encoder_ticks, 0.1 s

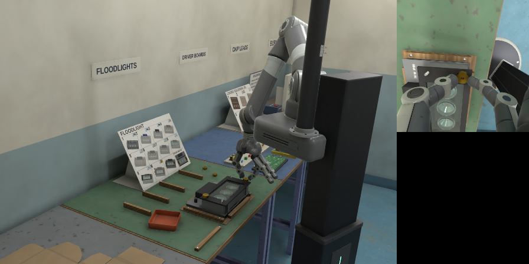R joints 41 59 30 135 77 -32 72, 378 -46 114, 0 0 -100, -91 -42 0, 17, tips 0 -21 176, 30 124 158, 0 19 178, -30 125 157. Torso joints 988. Base. Camera -790 1114 830, 76 -57 -31, -59 -81 4
2511,2715,2390,3588,2928,1687,2868,17,0,-21,176,30,124,158,0,19,178,-30,125,157,988,0,0,2048

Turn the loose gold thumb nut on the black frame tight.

2464,2693,2348,3587,2907,1733,2601,16,0,-22,176,30,125,157,0,19,178,-30,124,157,988,0,0,2048
